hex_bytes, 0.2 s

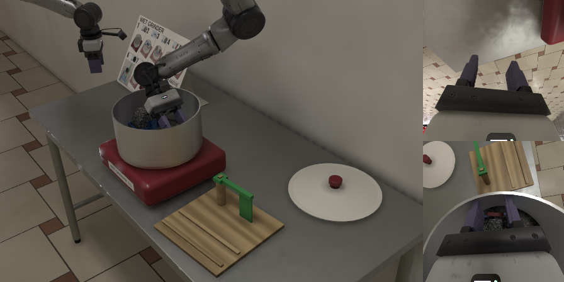R -136 771 1259, 45 65 -62, -81 0 -59, 42. L -423 724 1601, 0 100 -1, 9 -1 -100, 56. Base. Camera 987, -2 55 84, 100 4 0

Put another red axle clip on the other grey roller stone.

87380977A8008008008E7800800800800800800684800800800
